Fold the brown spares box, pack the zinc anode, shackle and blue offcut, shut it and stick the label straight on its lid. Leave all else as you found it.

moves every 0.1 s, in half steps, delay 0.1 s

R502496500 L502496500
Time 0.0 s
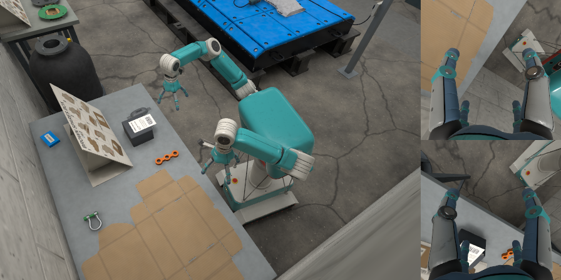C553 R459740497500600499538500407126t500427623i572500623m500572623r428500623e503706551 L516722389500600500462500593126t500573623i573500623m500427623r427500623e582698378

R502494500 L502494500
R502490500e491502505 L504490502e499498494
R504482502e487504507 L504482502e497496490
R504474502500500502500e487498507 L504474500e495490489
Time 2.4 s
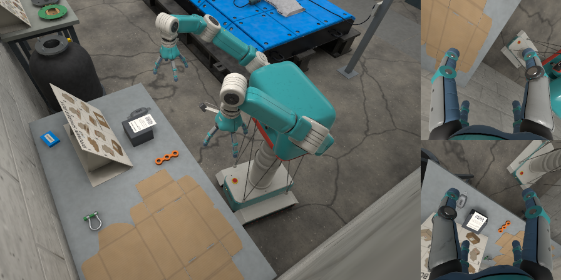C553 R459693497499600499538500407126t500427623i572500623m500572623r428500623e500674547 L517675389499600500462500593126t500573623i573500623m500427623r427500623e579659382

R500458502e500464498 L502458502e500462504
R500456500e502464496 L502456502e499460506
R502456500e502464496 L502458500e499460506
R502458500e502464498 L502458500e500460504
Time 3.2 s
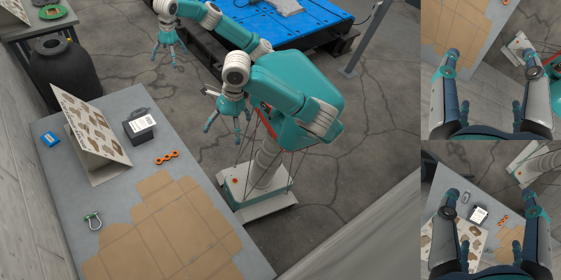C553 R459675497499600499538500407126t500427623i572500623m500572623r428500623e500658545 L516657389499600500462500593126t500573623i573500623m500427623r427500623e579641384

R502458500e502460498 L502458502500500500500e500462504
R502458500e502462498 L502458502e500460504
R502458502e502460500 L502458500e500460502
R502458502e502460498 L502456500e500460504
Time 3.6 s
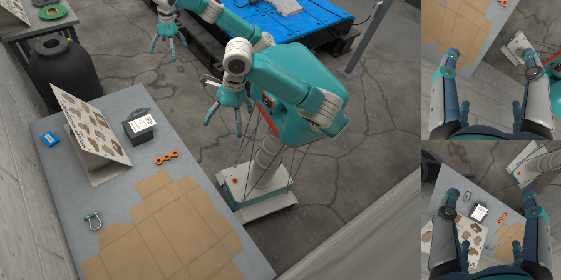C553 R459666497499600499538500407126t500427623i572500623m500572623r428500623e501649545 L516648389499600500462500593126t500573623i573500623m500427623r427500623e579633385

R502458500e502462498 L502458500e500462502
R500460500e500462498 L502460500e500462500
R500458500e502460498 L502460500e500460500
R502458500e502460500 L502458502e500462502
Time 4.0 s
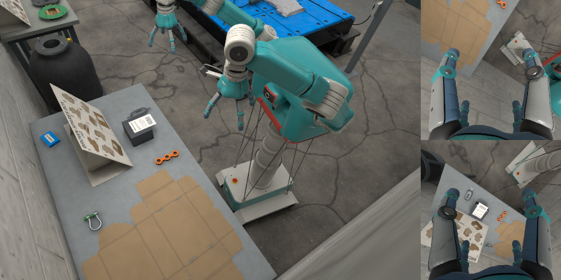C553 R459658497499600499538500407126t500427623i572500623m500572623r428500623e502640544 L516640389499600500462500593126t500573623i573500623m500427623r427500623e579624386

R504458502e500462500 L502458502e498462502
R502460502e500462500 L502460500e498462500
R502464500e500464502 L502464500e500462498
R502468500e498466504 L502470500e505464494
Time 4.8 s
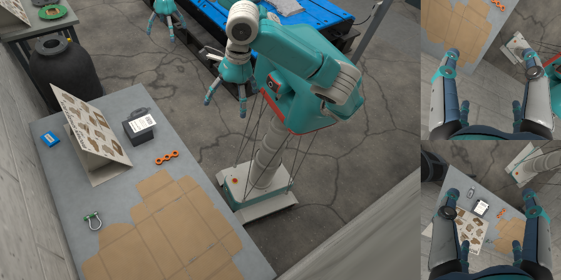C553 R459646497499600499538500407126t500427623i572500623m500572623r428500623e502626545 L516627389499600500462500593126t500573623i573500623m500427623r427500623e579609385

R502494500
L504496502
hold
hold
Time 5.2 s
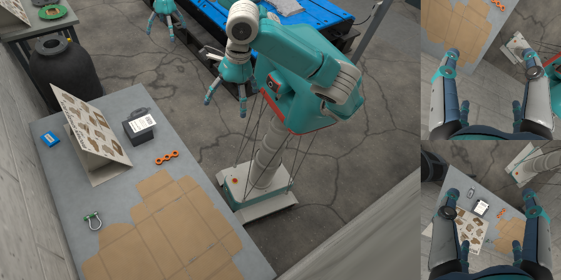C553 R458645497499600499538500407126t500427623i572500623m500572623r428500623e502625545 L516627389499600500462500593126t500573623i573500623m500427623r427500623e580609385

B504500495
B515500482
L496498500 B527499463
R492502503500500498500 L488502501500500498500 B536498449
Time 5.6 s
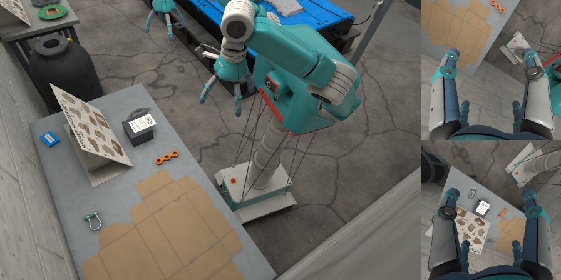C553 R456644499498600499535500406126t500427623i572500623m500572623r428500623e500625545 L510627390498600500465500594126t500573623i573500623m500427623r427500623e575609384

B538498446
B534497455
R508494499 B523495479
R510494497 L514492499 B510493505
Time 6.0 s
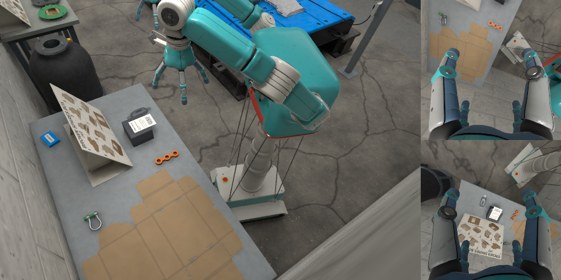C553 R443646518500600499518499402126t500427623i572500623m500572623r428500623e497625557 L477628401500600500482500598126t500573623i573500623m500427623r427500623e540609385

B503493518
B501493521
B500494528
R494500501 B500495537
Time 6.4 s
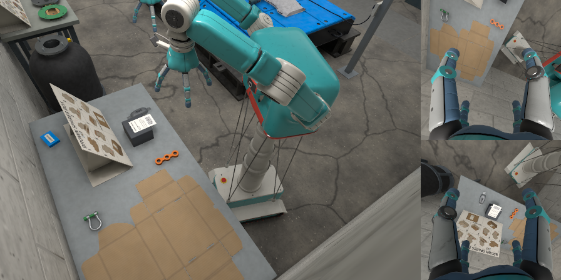C553 R442645509499600499525500403126t500427623i572500623m500572623r428500623e491625551 L484627395499600500475500597126t500573623i573500623m500427623r427500623e546609382

R498498496 B500496545
L502498496 B501498554
L504496498 B501500560
R498498500 B501501566
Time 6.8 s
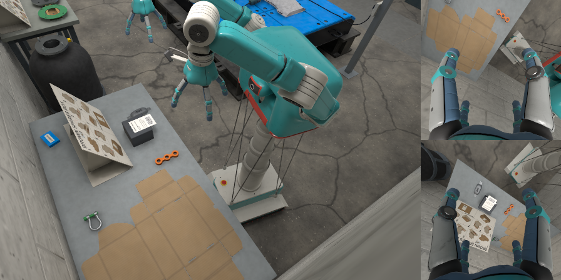C553 R439645491499600499538500407126t500427623i572500623m500572623r428500623e483626541 L497627383499600500462500593126t500573623i573500623m500427623r427500623e557609380

R500498498 B501504572
L502498498 B502506575
B501508577
B501511575
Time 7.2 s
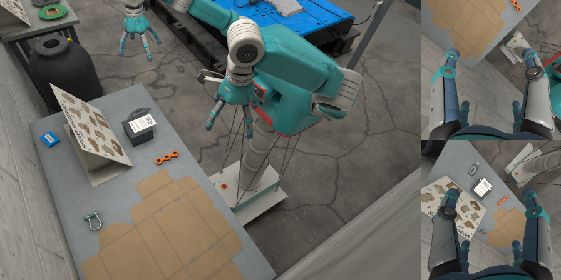C553 R439645460500600499557500418126t500427623i572500623m500572623r428500623e471626520 L519627368499600500443500582126t500573623i573500623m500427623r427500623e578609379

L502496502 B501514573
B501517567
B501520562
B501522560
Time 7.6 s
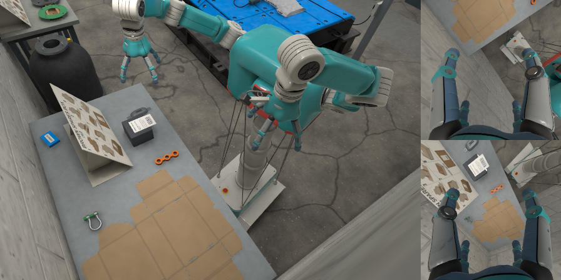C553 R445645430500600499574500433126t500427623i572500623m500572623r428500623e463625495 L544627358500600500426500567126t500573623i573500623m500427623r427500623e600609382

B501525552
B502527548
B503528543
B504530528
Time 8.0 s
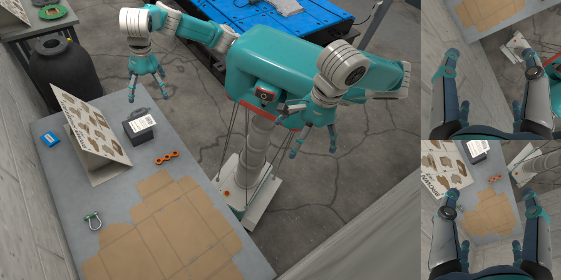C553 R453645412500600499584500445126t500427623i572500623m500572623r428500623e461625477 L562627356500600499416500555126t500573623i573500623m500427623r427500623e615609388

L498500500 B504531516
hold
R499496508
L501494506
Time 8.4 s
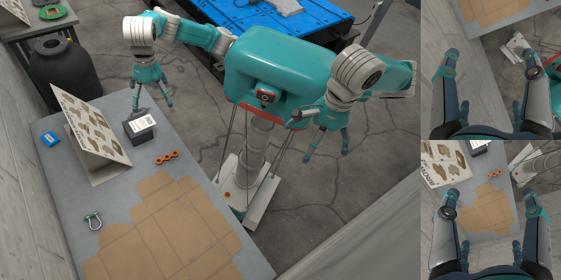C553 R455645406500600500586500449126t500427623i572500623m500572623r428500623e461625470 L567627354500600500414500551126t500573623i573500623m500427623r427500623e620609390

hold
hold
hold
hold
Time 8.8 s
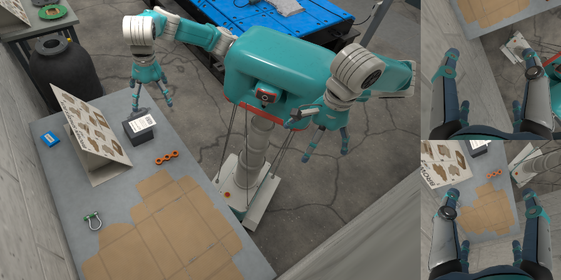C553 R455646406500600499586500449126t500427623i572500623m500572623r428500623e461626470 L566627354500600500414500551126t500573623i573500623m500427623r427500623e619609390

hold
hold
hold
R503524490496482504500t500504500i496500500m500496500r504500500e491502511 L483512508507476511500t500496500i496500500m500504500r504500500 B500500500
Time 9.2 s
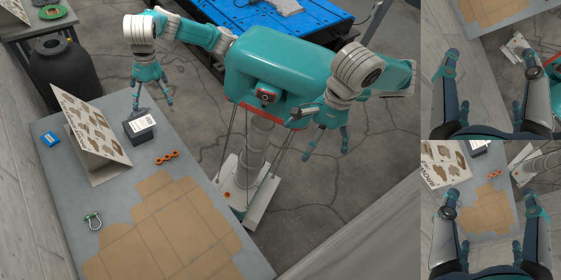C553 R455645406500600499586500449126t500427623i572500623m500572623r428500623e461625470 L566627355500600499414500551126t500573623i573500623m500427623r427500623e619609390

R508550479489464509500t500512500i488500500m500488500r512500500e478512518 L468528521516452522500t500488500i488500500m500512500r512500500
R515572473483450510500e464528521 L465532527522440526500t500488500i488500500m500512500r512500500
R507588469477442512500t500510499i490500499m500490499r510500499e453540528 L455538526526436527500t500490500i489500500m500511500r511500500
R499600468473440513500t500507499i490500499m500490499r510500499e447556533 L450542521530436523500t500493500i489500500m500511500r511500500
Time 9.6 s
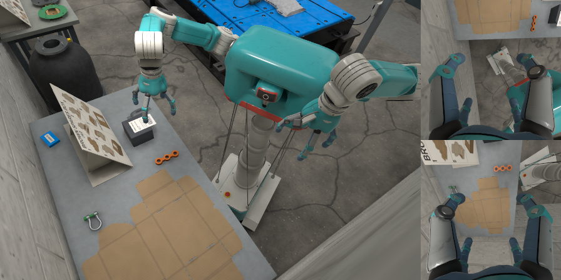C553 R457658401495599489597503476109t500439623i561500624m500561624r439500624e457628474 L559633359482598509403481517109t500561623i561500623m500439624r439500624e624610388

R501598472469440513500t500506500i489500500m500489500r511500500e448562535 L451542523534436521500t500495500i489500500m500511500r511500500
R506596477465442513500t500505500i488500500m500488500r512500500e452562540 L457538528538436522500t500495500i489500500m500511500r511500500
R508598479462444514500t500505500i487500500m500487500r513500500e456564544 L463538529542440520500t500495500i489500500m500511500r511500500
R504602482460446514500t500507500i488500500m500488500r512500500e457570550 L459540526547442517500t500493500i489500500m500511500r511500500
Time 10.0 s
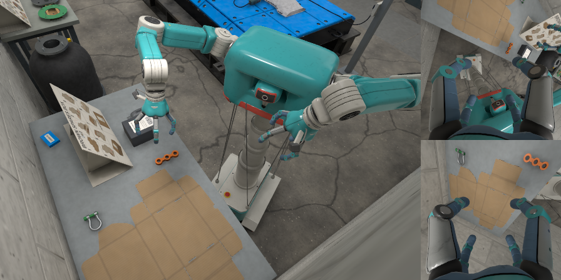C553 R457683393495591459596516523087t500447623i547500623m500547623r453500623e443645484 L546644365457587522415469458088t500553624i548500623m500452623r452500623e633615384

R497604486458448514500t500508500i488500500m500488500r512500500e463568553 L453542524551444515500t500492500i488500500m500512500r512500500
R493604491454452516500t500509500i495500500m500495500r505500500 L451542523553446513500t500491500i489500500m500511500r511500500
R494604495452454519500t500509500i495500500m500495500r505500500 L455540526555450511500t500491500i495500500m500505500r505500500
R494604499450456521500t500512500i497500500m500497500r503500500 L457540526559452510500t500490500i495500500m500505500r505500500
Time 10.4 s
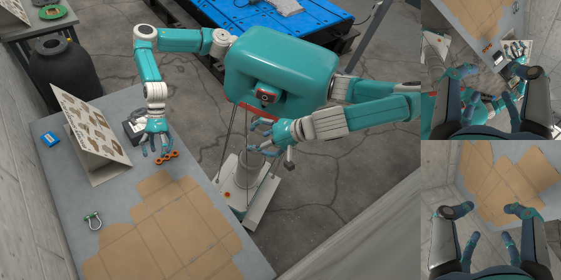C553 R456704389503576435581537546069t500455623i538500623m500538623r462500623e437656493 L536653370440573532439484422068t500545624i536500624m500464624r464500624e635618381

R490604503448460523500t500507499i486500497m500486497r514500497 L455542526562456508500t500497500i494500499m500506499r506500499
R487604509447462527500t500502500i498500500m500498500r502500500 L453542526564460506500t500486496i477500492m500523492r523500492
R487602513447464531500t500506499i491500498m500491498r509500498 L453542526566464506500t500496499i497500499m500503499r503500499
R488598515449468533500t500502500i505500501m500505501r495500501 L455542526568470507500t500485496i485500495m500515495r515500495
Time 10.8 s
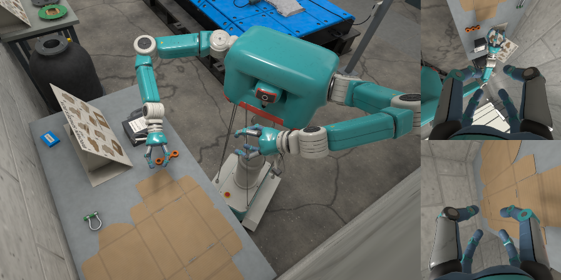C553 R454727389514548413554569547054t500463623i530500622m500530622r470500622e434675502 L526662375424552540468524408044t500533622i524500620m500476621r476500620e635625376

R486594519453474534500m500504501r496500501 L455542526570472505500t500501501i511500503m500489503r489500503e481560468
R486570517463482527500t500499501 L458538522566478502500
R491542513476488518500 L464532521556484501500t500506502
R497516506489494509500 L481518512534492501500
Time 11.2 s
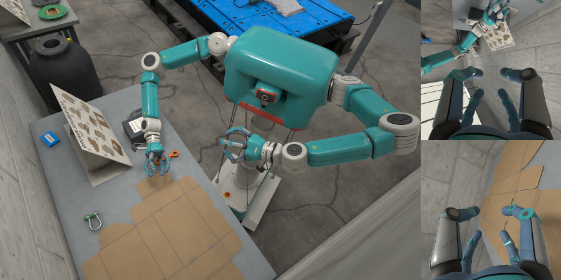C553 R451745393523524406529591531054t500466623i534500623m500534623r466500623e439700508 L515671380415528545483566427047t500531622i529500622m500471622r471500622e631638369

hold
R500496502500502500500 L502496504
hold
hold
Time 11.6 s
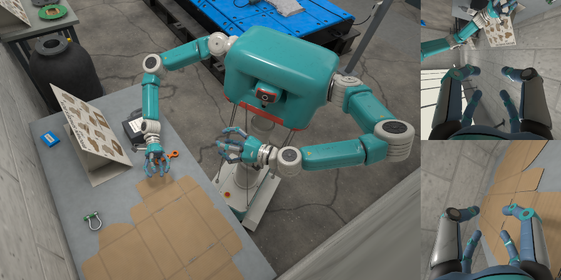C553 R450747393523523405526592528055t500466623i534500623m500534623r466500623e440703509 L514672381414523546484573434052t500533623i533500623m500467623r467500623e630644367

hold
hold
R502494502 L502496502
L502494502
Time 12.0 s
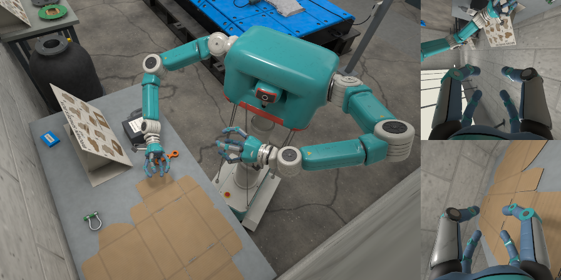C553 R451746393523523405527592528055t500466623i534500623m500534623r466500623e440703509 L514672381414523546484573433052t500533623i533500623m500467623r467500623e630644367

R502496502
hold
hold
hold
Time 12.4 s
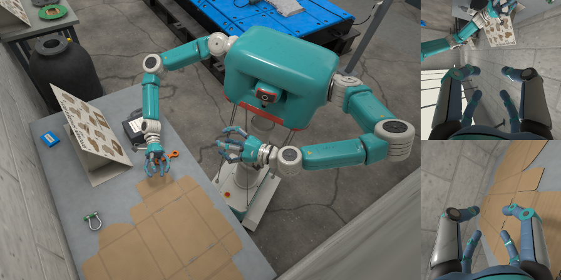C553 R451746393523523405527592528055t500466623i534500623m500534623r466500623e440703509 L514672381414523546484573433052t500533623i533500623m500467623r467500623e630643367

L500498504502498500500
L491504505506496499500
L479510506512492497500e487524493
L465516507518488498500e479538490
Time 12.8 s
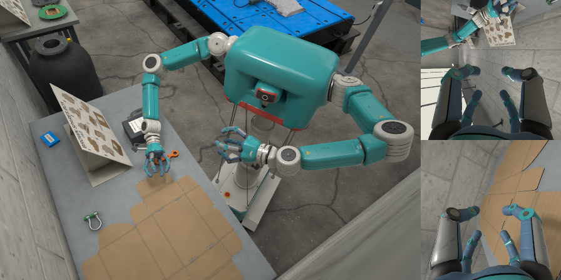C553 R451746393523523405527592528055t500466623i534500623m500534623r466500623e440703509 L512673382413522545486575436052t500533623i533500623m500467623r467500623e629644367

L457522508526484497500e471548489
L449526509535480495500e465564489
L443528508545476494500e463576490
L441530506553472495500e462588494
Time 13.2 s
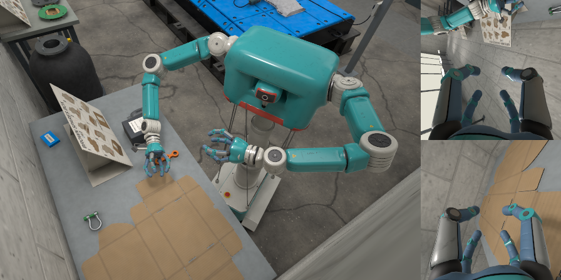C553 R451746393523523405527592528055t500466623i534500623m500534623r466500623e440703509 L502678383408516537496588453052t500533623i533500623m500467623r467500623e623655365

Re500500500 L442532500561468496500e460604500
L444534493571464497500
L452536481579460498500
L461542468585456498500e471622529
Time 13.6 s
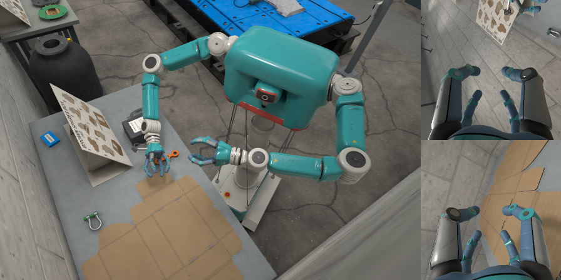C553 R451746393523523405527592528055t500466623i534500623m500534623r466500623e440703509 L489686381402505518505600502052t500533623i533500623m500467623r467500623e614676365

L474552457591452499500e476628542
L489562447595450499500e481626552
L506578440597448499500e486620563
L520592440597446499500e489612571
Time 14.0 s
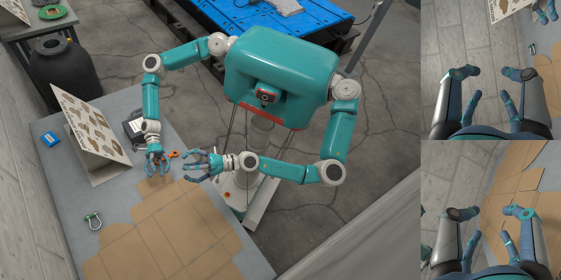C553 R451746393523523405527592528055t500466623i534500623m500534623r466500623e440702509 L484701368402507480490567573052t500533623i533500623m500467623r467500623e608709377

L532604443593446499500e493600574
L543614452589448499500e495588576
L550614465581450498500e499574574
L552610477571454497500
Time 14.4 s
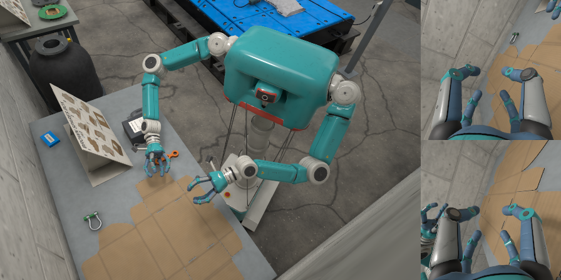C553 R451746393523523405527592529055t500466623i534500623m500534623r466500623e440703509 L492724357414528458461515591052t500533623i533500623m500467623r467500623e607724389

L550598487561460496500
L545582496549468497500
L536562502536476498500
L524538502522484496500
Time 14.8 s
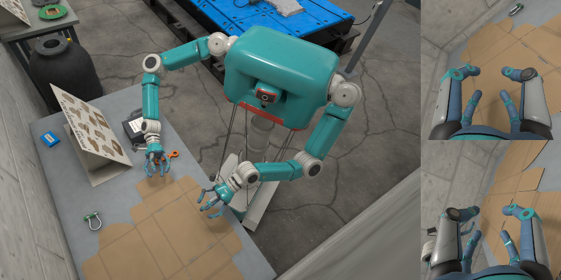C553 R451746393523523405527592528055t500466623i534500623m500534623r466500623e440703509 L503745354428550453437479575052t500533623i533500623m500467623r467500623e608735402

L510516503510492497500
hold
hold
hold
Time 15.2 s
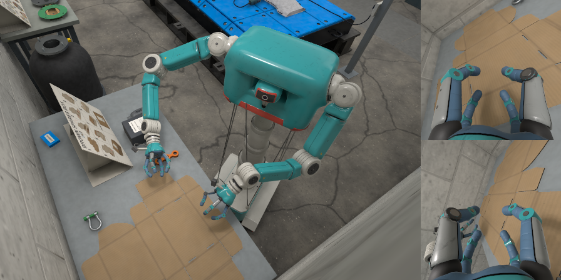C553 R451746393523523405527592528055t500466623i534500623m500534623r466500623e440703509 L505749354431555453433475569052t500533623i533500623m500467623r467500623e608737405

hold
hold
hold
hold
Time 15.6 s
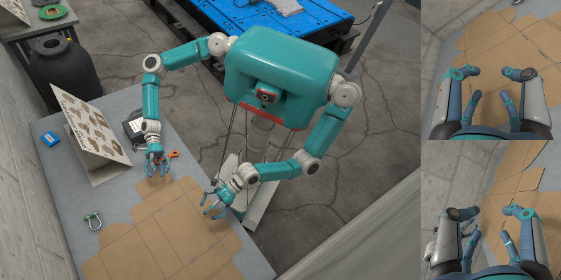C553 R451746393523523405527592528055t500466623i534500623m500534623r466500623e440703509 L505749354431555453433475570052t500533623i533500623m500467623r467500623e608737405

L500514500515488512500
L500532500528476521500
L500542500534472523500
L500542500534472525500
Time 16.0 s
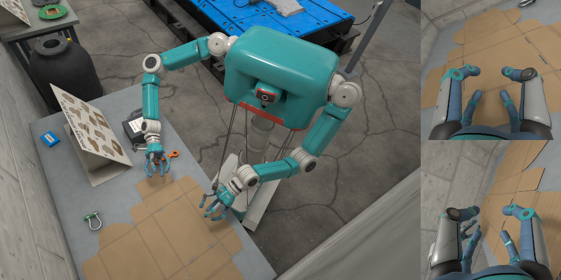C553 R451746393523523405527592528055t500466623i534500623m500534623r466500623e440703509 L504756354431555453428455554052t500533623i533500623m500467623r467500623e605740412

L502536500526476521500
L502530500519484512500
L500526500509492507500
L500520500
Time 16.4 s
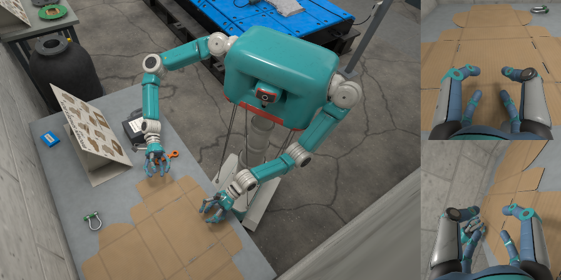C553 R451746393523523405527592528055t500466623i534500623m500534623r466500623e440703509 L504763354431554452428441537052t500533623i533500623m500467623r467500623e603741417

L502510500500500500500
hold
hold
hold
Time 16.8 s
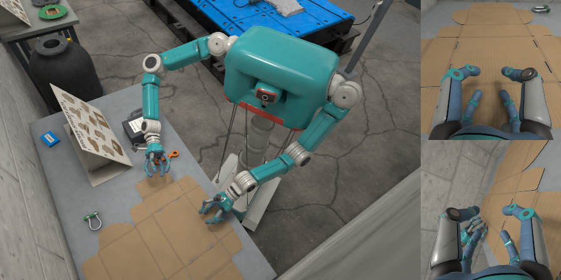C553 R451746393523523405527592528055t500466623i534500623m500534623r466500623e440703509 L504764354431554452429440537052t500533623i533500623m500468623r467500623e603741418

Lm500498501
Lr499500501
R500498502
hold
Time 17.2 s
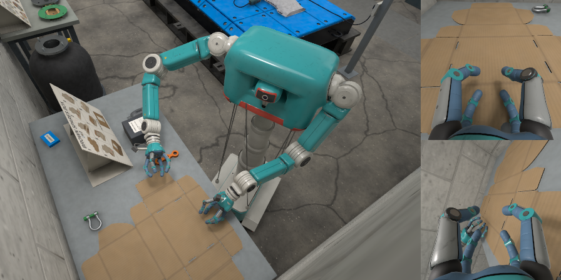C553 R451746393523523405527592528055t500466623i534500623m500534623r466500623e440703509 L504764354431554452428440537052t500533623i533500623m500468623r468500623e603741418

hold
Lm500497500r498500500
L502502502
L508504505
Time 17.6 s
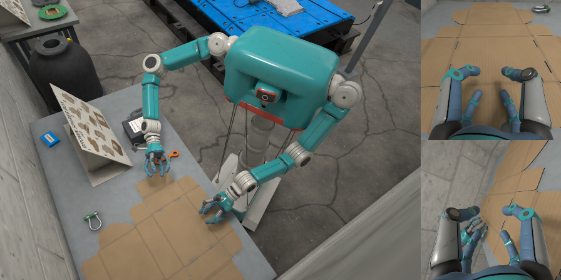C553 R451746393523523405527592528055t500466623i534500623m500534623r466500623e440703509 L504764354431554452429440537052t500533623i533500623m500468623r468500623e603741418

L515506512m500496501
L528506521e529516515
L541506530
L547506533m500495501r496500501
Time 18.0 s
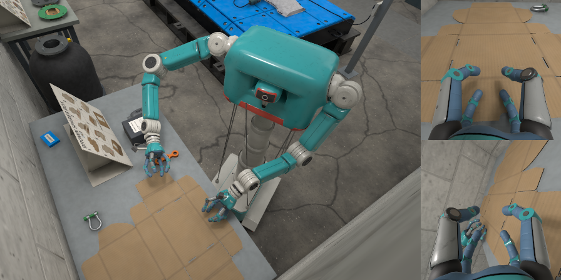C553 R451746393523523405527592528055t500466623i534500623m500534623r466500623e440703509 L508765357430553452429440537051t500533623i533500623m500469623r468500623e606743420

L547506533
L545506533m500494501
L543502532t500497500i497500500m500501501r503500500
L534484525498500502500t500490500i490500500m500504500r507500499e534512521
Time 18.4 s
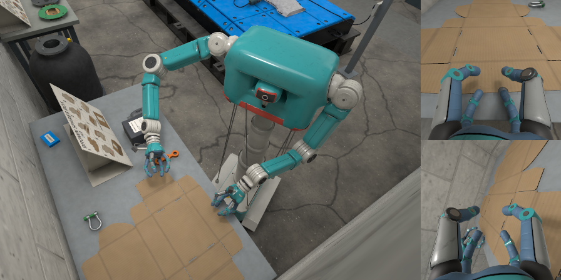C553 R451746393523523405527592528055t500466623i534500623m500534623r466500623e440703509 L517765363431554452429440537052t500533623i533500623m500468623r467500623e614748427

L524466518495500508500i494500501e529508513
L527466517493500509500t500496500i496500500m500506499r505500500
L536478522493500511500t500498500i496500500m500505500r504500500
L555492530488500515500i497500500m500504500r504500500
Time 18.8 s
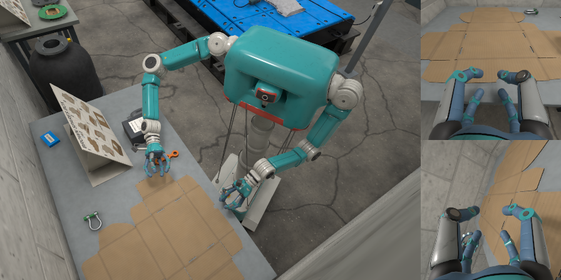C553 R451746393523523405527592528055t500466623i534500623m500534623r466500623e440703509 L524760368428548450432438539038t500525623i526500623m500473623r473500623e621750431

L571502535486502519500t500496499i494500498m500505498r505500498
L567512533488502521500t500487495i482500492m500516493r517500493
L554524525488504519500t500497499i494500498m500505499r505500499
L541536516488506515500t500503501i504500502m500497502r497500502
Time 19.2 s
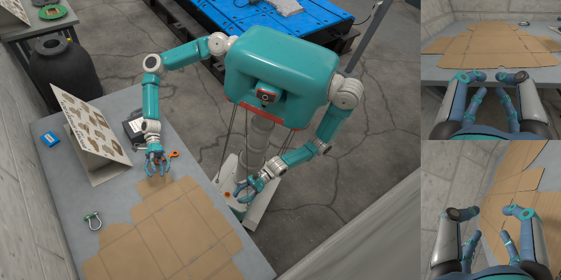C553 R451746393523523405526592528055t500466623i534500623m500534623r466500623e440703509 L537761374422533447441433545020t500517620i515500620m500483620r483500620e637752442

L531542509491508513500t500507503
L518526504495506510500
Lt500502501r498500501
L500498500
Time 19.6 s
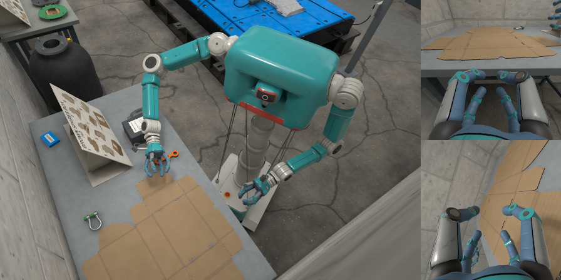C553 R451746393523523405526592528055t500466623i534500623m500534623r466500623e440703509 L543768376417524449449431551031t500523623i522500623m500478623r477500623e648751442

hold
hold
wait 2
L502498500
hold
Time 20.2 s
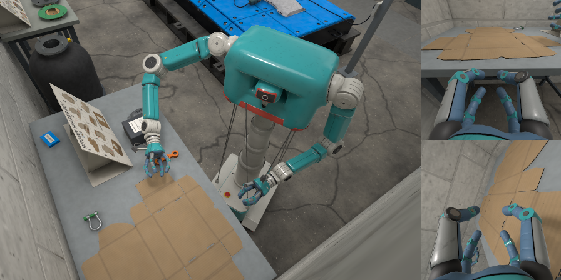C553 R451746393523523405527592528055t500466623i534500623m500534623r466500623e440703509 L543768376417524449449431551032t500523623i523500623m500477623r477500623e649751442

hold
hold
R509500495506500503500 L497486472499502488500
R517504490512498503500 L494476441501504474500e494494421
